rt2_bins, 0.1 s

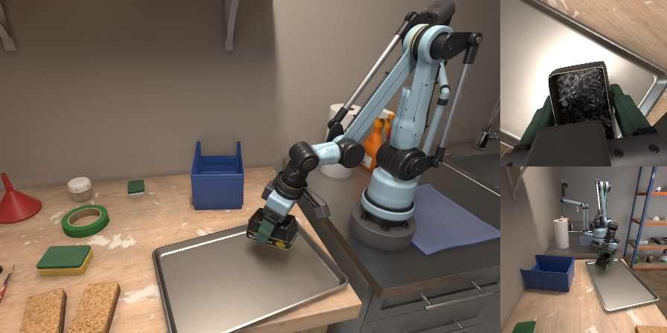R 224 202 76, 28 1 -96, 5 -100 0, 71. Camera -12 715 545, 44 -76 -48, -86 -51 3

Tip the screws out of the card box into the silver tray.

0 126 134 128 129 134 109 69
